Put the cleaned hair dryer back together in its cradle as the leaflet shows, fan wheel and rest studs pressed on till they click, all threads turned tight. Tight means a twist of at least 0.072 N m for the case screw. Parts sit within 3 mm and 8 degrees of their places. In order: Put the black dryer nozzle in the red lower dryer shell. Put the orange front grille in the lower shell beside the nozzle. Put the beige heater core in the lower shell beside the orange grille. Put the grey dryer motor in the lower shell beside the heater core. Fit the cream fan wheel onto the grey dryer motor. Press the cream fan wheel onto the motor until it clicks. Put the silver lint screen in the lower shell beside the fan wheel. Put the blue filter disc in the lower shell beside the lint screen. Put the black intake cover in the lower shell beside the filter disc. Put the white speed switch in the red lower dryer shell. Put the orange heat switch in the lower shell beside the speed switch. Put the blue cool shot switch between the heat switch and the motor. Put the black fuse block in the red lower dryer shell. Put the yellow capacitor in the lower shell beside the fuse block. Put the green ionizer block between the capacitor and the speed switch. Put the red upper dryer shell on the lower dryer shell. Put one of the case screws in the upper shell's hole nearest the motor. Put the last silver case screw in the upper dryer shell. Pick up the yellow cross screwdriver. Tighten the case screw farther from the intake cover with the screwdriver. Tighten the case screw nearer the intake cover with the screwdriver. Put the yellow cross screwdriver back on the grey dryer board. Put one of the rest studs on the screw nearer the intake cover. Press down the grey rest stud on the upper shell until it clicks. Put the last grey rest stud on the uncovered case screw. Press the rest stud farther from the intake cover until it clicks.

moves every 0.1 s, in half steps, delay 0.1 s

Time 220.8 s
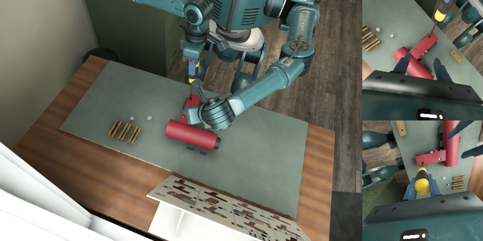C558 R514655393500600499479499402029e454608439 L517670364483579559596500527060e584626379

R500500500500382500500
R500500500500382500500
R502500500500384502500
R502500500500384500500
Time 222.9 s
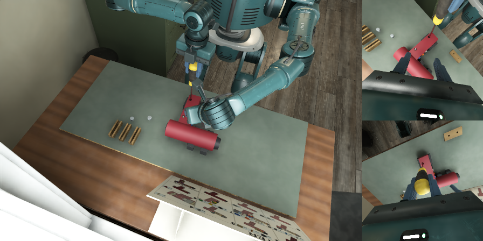C558 R514659393500600501583500444028e454617436 L517670364483579559596500527060e584626379

R498506500500620500500
R496506501500620500500
R498506500498620500500
R498506500500618502500e500478508
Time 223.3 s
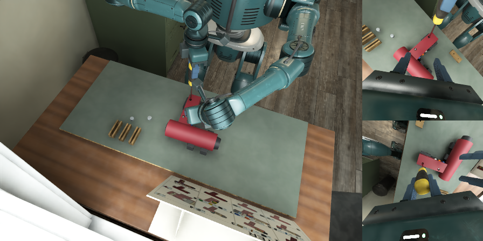C558 R514659393501600499511499401028e453613437 L517670364483579559596500527060e584626379

R498506500500620502500
R499506502500620502500
R499506502500620502500
R500506500500618502500
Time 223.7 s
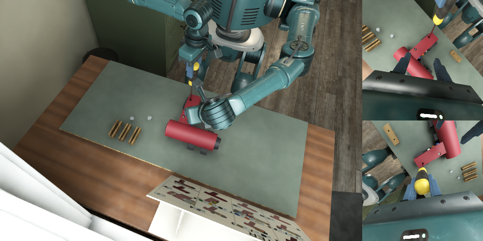C558 R514659393500600499432499427028e453609439 L517670364483579559596500527060e584626379

R500504500500618502500e508474506
R500504500500618502500
R500504500500618500500
R500504500500620500500
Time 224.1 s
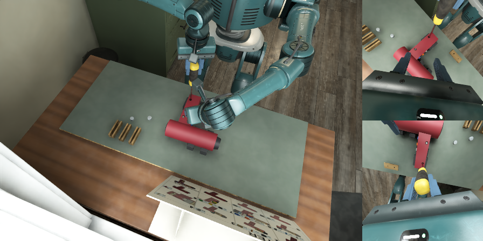C558 R514659393499600499400499504028e455604440 L517670364483579559596500527060e584626379

R500504500500620502500e512472505
R502504500500620502500
R500504500500618502500
R500504498500620500500
